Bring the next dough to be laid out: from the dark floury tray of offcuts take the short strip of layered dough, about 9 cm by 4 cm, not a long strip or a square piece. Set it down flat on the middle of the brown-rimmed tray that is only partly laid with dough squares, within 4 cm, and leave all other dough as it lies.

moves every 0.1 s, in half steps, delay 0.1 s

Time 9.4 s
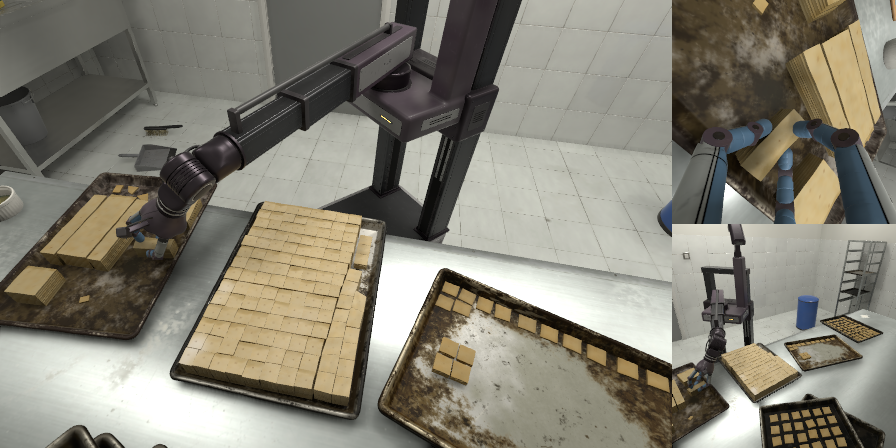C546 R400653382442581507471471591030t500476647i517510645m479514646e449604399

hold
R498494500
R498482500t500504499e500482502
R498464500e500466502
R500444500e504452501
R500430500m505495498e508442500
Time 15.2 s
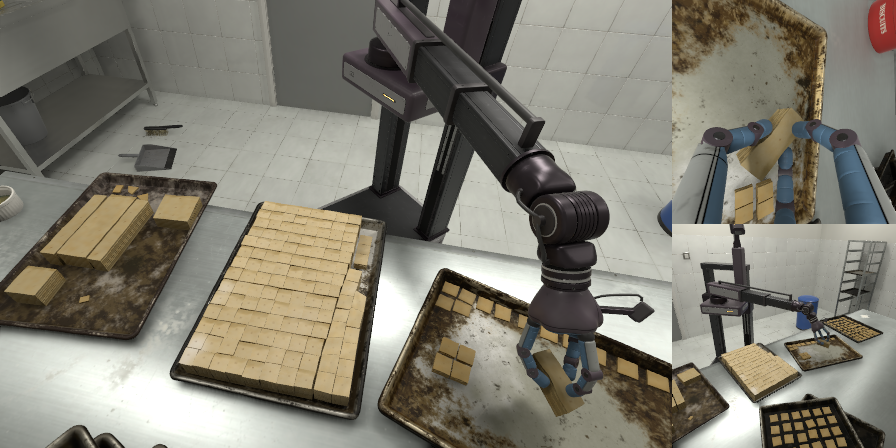C546 R587636302510581442422470445029t500476647i516510645m480514646e577586363

R498504500
R498518500e500518500
R500538500e500536498
R500556500e501552496
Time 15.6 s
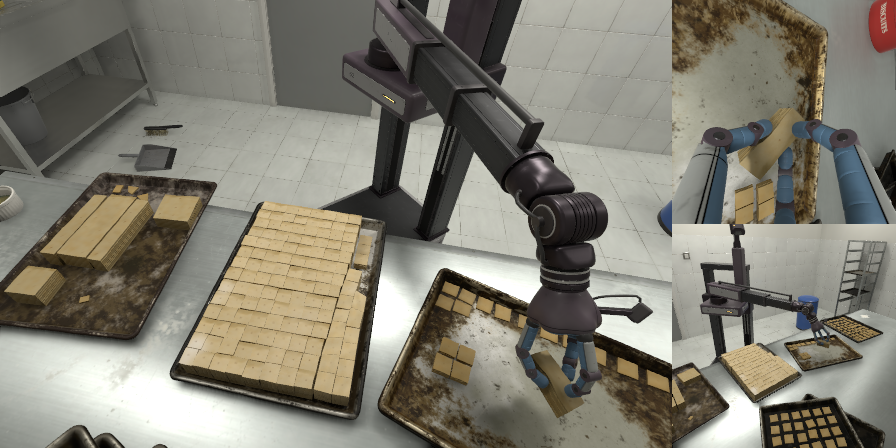C546 R587637302510581442422470445029t500476647i516510645m480514646e577587363

R500568500e501560494
R500570500e501562496
R500564500e500562500
R500550500e499552504
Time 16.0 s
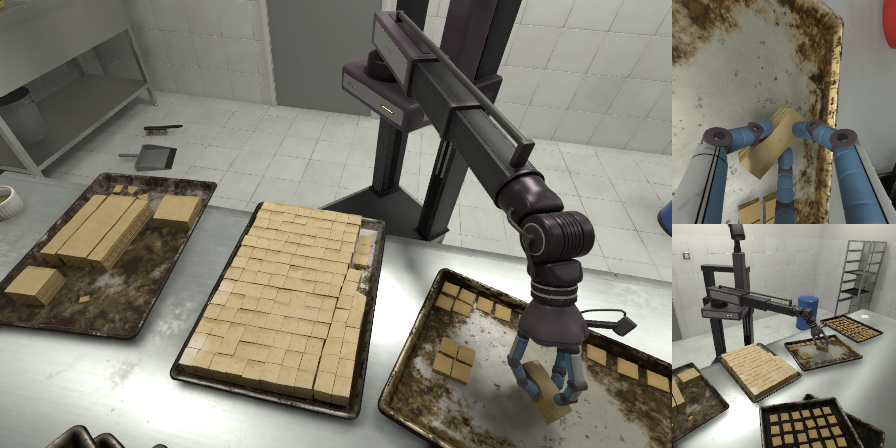C546 R587648302510581442422471445029t500476647i516510645m480514646e577598362

hold
hold
Rt500504499
hold
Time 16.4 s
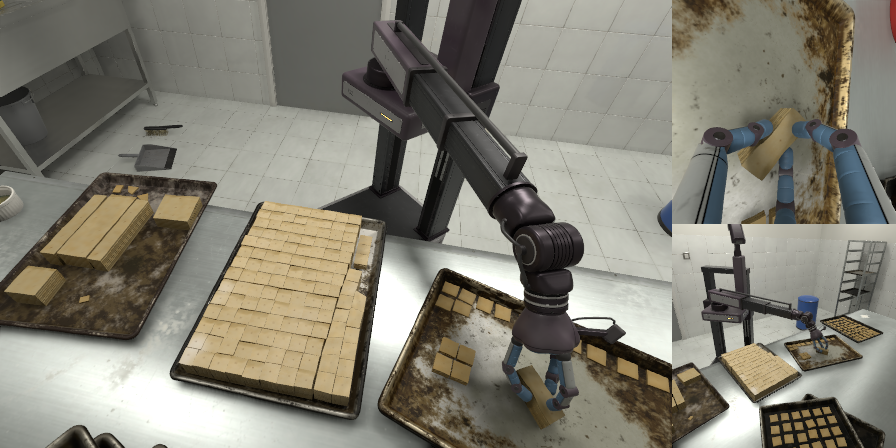C546 R587652302510580442422470446028t500477646i516510645m480515646e577602363

hold
Rt500503499m503495499
Rt500500499i503502500m500497499
Rt500495500i507504501m496499500
Rt500493500i509505501m494500500
Rm494500500
Rm494500500
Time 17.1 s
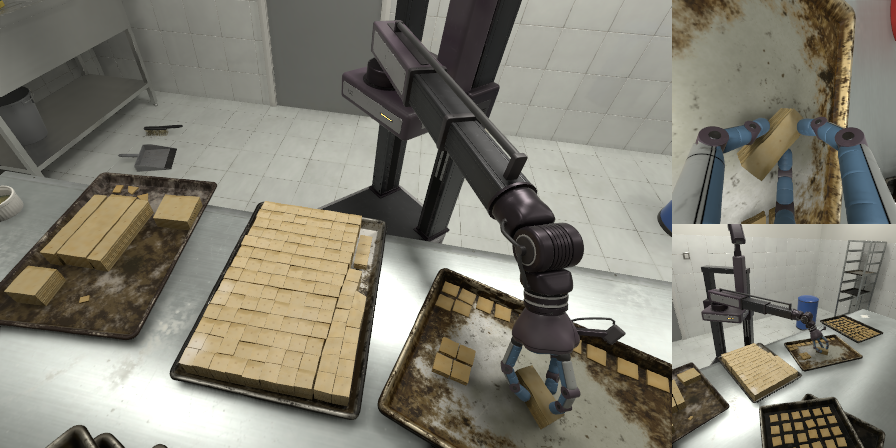C546 R587652302510581442422470445039t500472646i523514646m477514646e577602363

R499496504498500500500t500497500i504502500m496502500
R497488511492500500500t500492500i508504500m493505500
R494478526483500498500t500487500i512507500m489507500
R492464549474500496500
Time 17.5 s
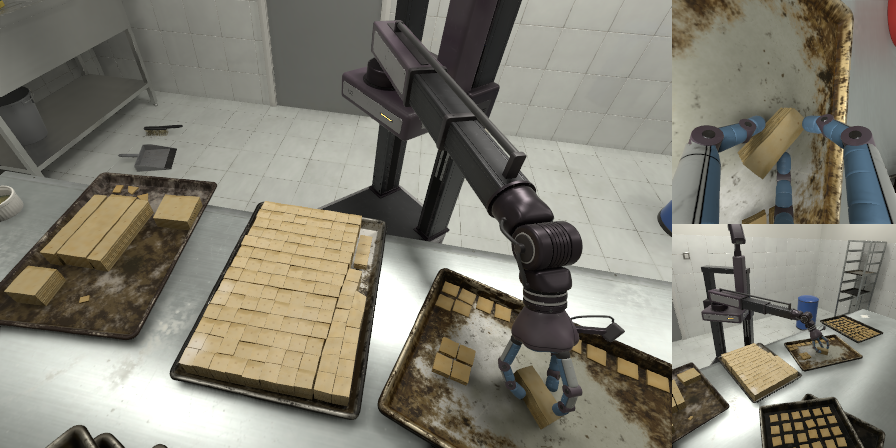C546 R587650303510579439422469447058t500463646i532518647m468519647e576602366

R487454571468500494500m494503500
R484448593466500494500
R482448601466500494500
R482454601470500495500
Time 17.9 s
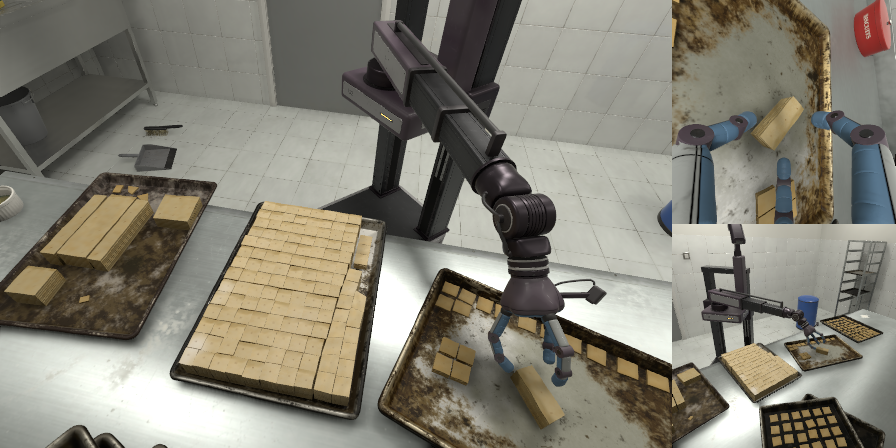C546 R585644313512568428421463452071t500457646i538522646m463521646e574602379

R483462591476500496500
R487472571483500496500
R490482552
hold
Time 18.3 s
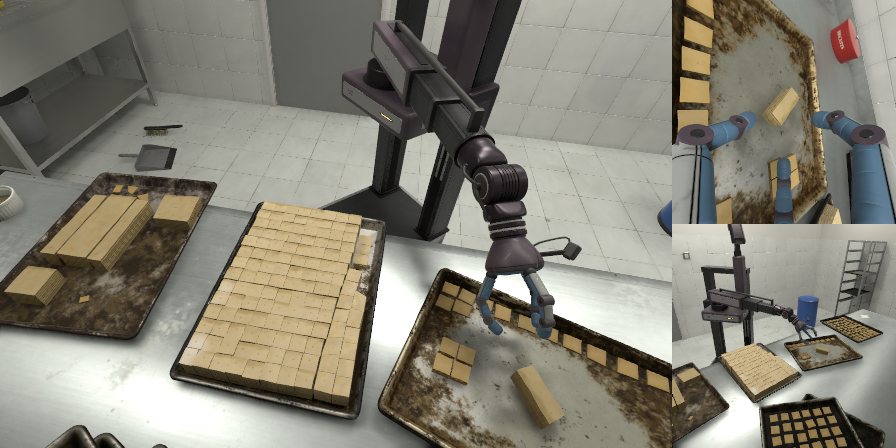C546 R583638326514558420420459457071t500457646i538522646m462521646e570602399

hold
R499498504
hold
hold
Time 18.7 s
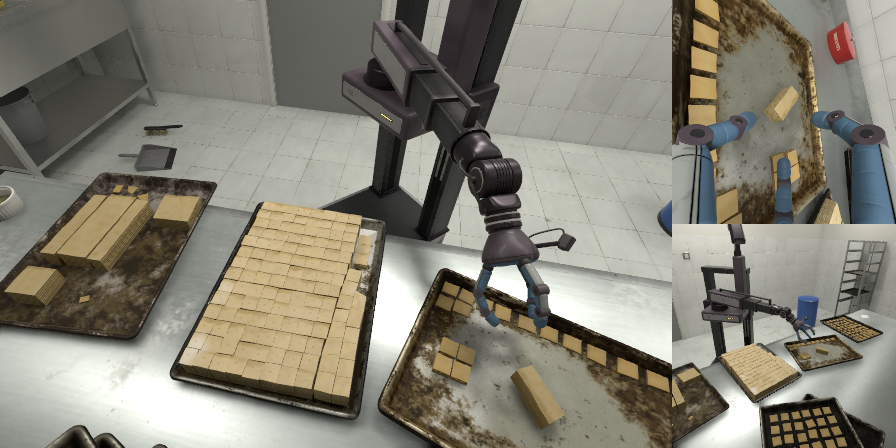C546 R582637329514557419420459457071t500457646i538522646m462521646e569602404

hold
hold
hold
hold
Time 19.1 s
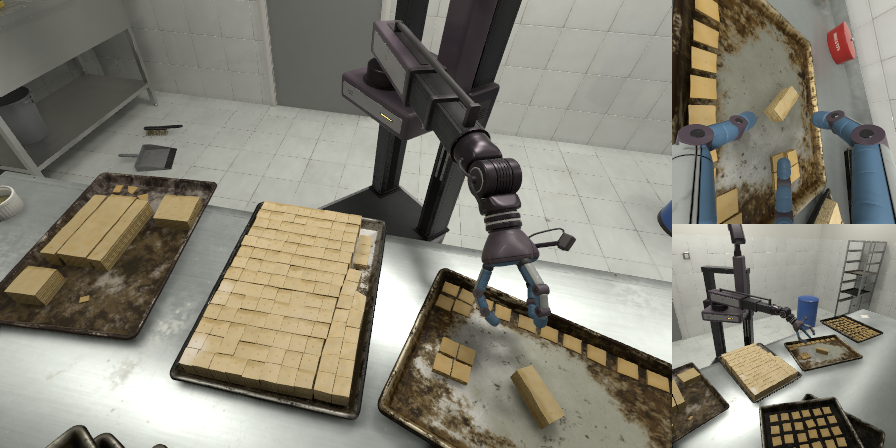C546 R582637329514557419420459457071t500457646i538522646m462521646e569602404

hold
hold
hold
hold
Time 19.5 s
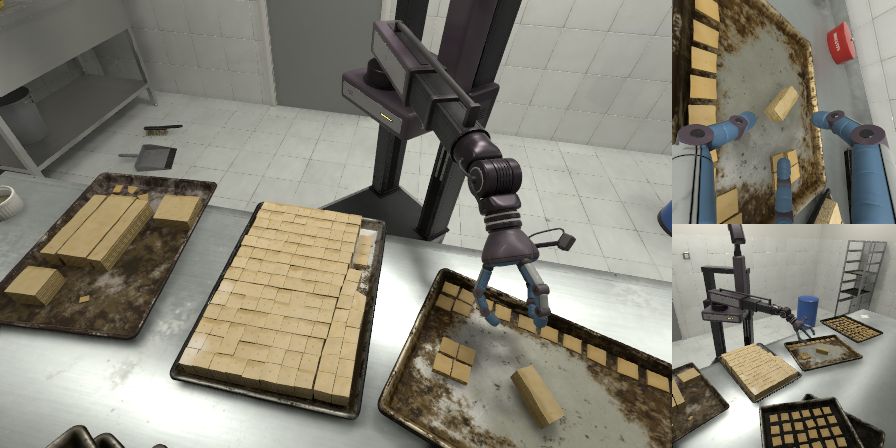C546 R582637329514557419420459457071t500457646i538522646m462521646e569602404

done
